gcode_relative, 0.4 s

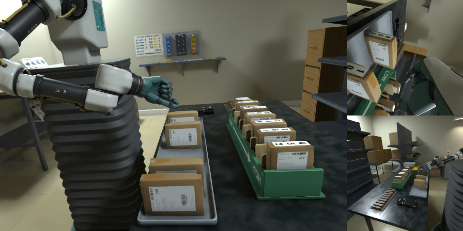R 375 -270 907, 86 0 -51, 0 100 0, 22, tips 15 21 124, 15 73 125, 6 43 74, -10 40 66, -21 39 59. Base. Camera 434 -962 1093, -9 95 -31, 99 7 -9

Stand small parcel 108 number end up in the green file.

G91 G1 X-54.6 Y-4.7 Z-37.8 A-0.2 B-5.0 C-0.2 S22.4
